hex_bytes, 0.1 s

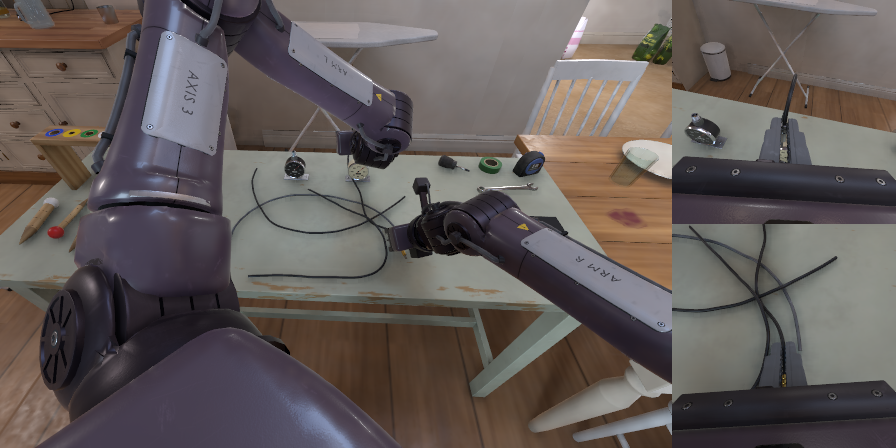R 141 514 448, -18 78 60, 96 0 27, 4. L 47 385 657, -10 43 90, 99 0 11, 7. Camera 546, 0 72 69, 100 0 0

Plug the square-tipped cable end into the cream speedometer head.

800800800800800800FF47F583A8457818B381DFFF
